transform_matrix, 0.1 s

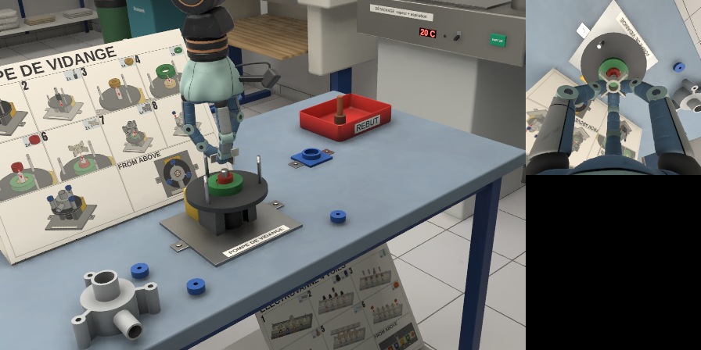R 485 286 135, -1 0 -100, -25 97 0, 12, tips 0 -18 146, 16 9 146, -5 3 145. Base. Camera -247 751 514, 72 -54 -44, -62 -78 -5
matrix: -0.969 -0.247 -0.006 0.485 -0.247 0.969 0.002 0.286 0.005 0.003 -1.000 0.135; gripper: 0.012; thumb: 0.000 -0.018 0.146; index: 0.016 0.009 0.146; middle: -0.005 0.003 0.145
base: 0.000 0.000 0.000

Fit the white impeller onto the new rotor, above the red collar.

matrix: -0.969 -0.247 -0.005 0.485 -0.247 0.969 0.007 0.285 0.003 0.008 -1.000 0.127; gripper: 0.000; thumb: 0.000 -0.012 0.143; index: 0.009 0.001 0.142; middle: -0.002 0.002 0.144
